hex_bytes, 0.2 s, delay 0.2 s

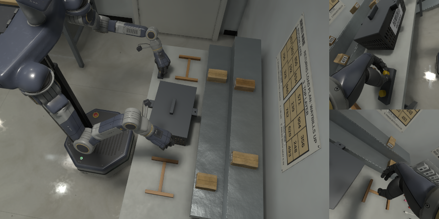R -5 1080 421, 1 100 3, 97 0 -26, 33, tips 14 23 125, 24 71 125, 6 70 125, -10 40 66, -21 39 60. L -19 1265 949, 0 100 0, -51 0 86, 8, tips 16 -37 123, 23 -60 125, 5 -60 124, -10 -40 60, -21 -40 55. Base. Camera 1312, 0 88 47, 100 0 0

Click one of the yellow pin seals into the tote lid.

800800800800800800A87800800800800800800800800800800800800800800800800743676800800800FFF8008008008008008008008008008008008007FB7F37F1800800800
